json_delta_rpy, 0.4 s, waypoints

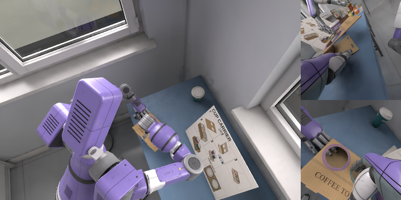R 342 -26 105, -46 3 -89, 89 -6 -46, 96, tips 15 -13 123, 21 101 125, 4 106 125, -12 107 122. L 426 159 -25, 2 -13 -99, 6 99 -12, 30, tips 55 -104 74, 27 -144 97, 3 -154 100, -14 -145 98. Base. Camera 164 -386 1276, 26 39 -88, 68 -72 -12

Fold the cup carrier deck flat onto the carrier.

{"right": {"position": {"x": 3.6, "y": -0.5, "z": -4.6}, "rotation": {"roll": -0.1, "pitch": -0.3, "yaw": 0.0}, "thumb": {"thumb_x": 0.0, "thumb_y": -0.1, "thumb_z": 0.0}, "index": {"index_x": -1.0, "index_y": -1.3, "index_z": 0.1}, "middle": {"middle_x": 0.0, "middle_y": 0.3, "middle_z": 0.2}, "ring": {"ring_x": 0.0, "ring_y": 0.1, "ring_z": 0.0}}, "left": {"position": {"x": -1.3, "y": 5.0, "z": -12.9}, "rotation": {"roll": 5.2, "pitch": 1.2, "yaw": 0.3}, "grip": 0.16, "thumb": {"thumb_x": 0.2, "thumb_y": 0.1, "thumb_z": 0.0}, "index": {"index_x": 1.1, "index_y": 1.0, "index_z": 1.1}, "middle": {"middle_x": 4.0, "middle_y": 30.0, "middle_z": 23.0}, "ring": {"ring_x": -10.0, "ring_y": 0.0, "ring_z": -1.0}}, "base": {"forward": 0.1, "left": 0.0, "turn_left": 0.0}}
